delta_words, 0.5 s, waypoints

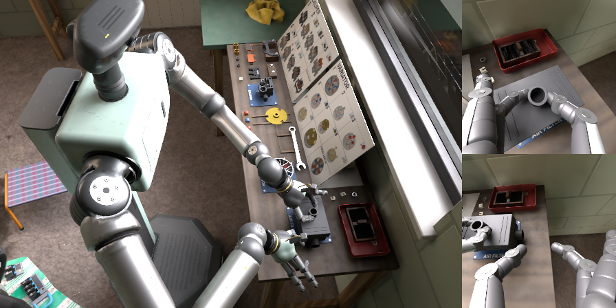R 220 1097 406, 70 71 8, 11 0 -99, 40, tips 0 -29 144, 23 102 130, 0 28 146, -23 102 129. L 276 1135 558, 66 70 -29, -40 0 -92, 22, tips 0 19 143, 23 -85 143, 0 -21 146, -23 -87 142. Base. Camera 1231, 0 82 58, 100 0 0

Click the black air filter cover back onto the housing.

R right 3 down 1 near 1 tipaway 0 open 1t500500500i500500500m500500500r500500500 L right 1 down 6 away 1 tipaway 2 tipleft 1 close 15t500465479i500496497m500553462r500498499 B500500500
